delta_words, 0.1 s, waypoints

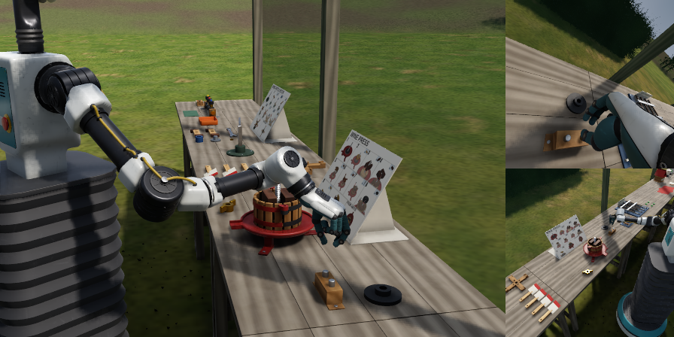R 186 542 1242, 5 100 -1, 95 -5 -30, 14, tips 15 32 124, 24 61 125, 6 62 125, -10 41 66, -21 39 59. Base. Camera 684, 0 28 96, 100 1 0

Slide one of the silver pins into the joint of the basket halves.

R left 3 up 3 away 2 ccw 1 close 1t500501500i500500500m500500500r500500499l500500499 B497480472
